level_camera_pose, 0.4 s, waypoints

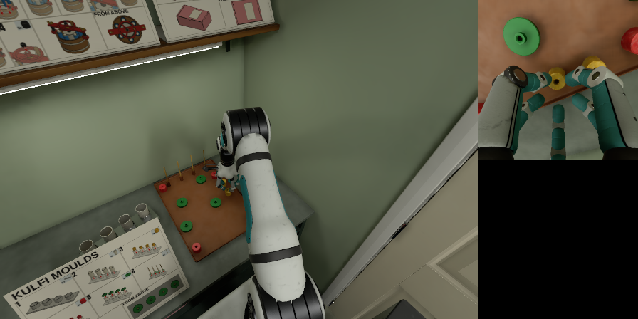R -52 843 713, -1 100 -1, 74 1 68, 40, tips 0 -28 147, 27 -9 146, 16 23 147, -16 23 147, -27 -8 146. Base. Camera 912, 0 69 73, 100 0 0
R487711428499600499574501568040t500500500i500500500m500500500r500500500l500500500 B500500500

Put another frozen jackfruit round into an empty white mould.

R487719427500600500574500567040r499500500
